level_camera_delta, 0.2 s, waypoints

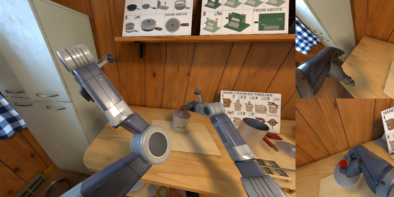R 252 377 586, -60 62 51, 65 0 76, 13, tips 16 27 124, 17 66 125, 7 45 63, -10 43 56, -22 41 51. L -211 226 414, 25 95 21, 75 -4 -66, 96, tips 15 12 123, 21 -106 124, 4 -106 125, -13 -107 122, -28 -104 102. Base. Camera 1363, 0 46 89, 100 0 0

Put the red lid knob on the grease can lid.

R500504500500500500487t502522493i502478492m500499501r500500500l500500500 L500500500 B500500500
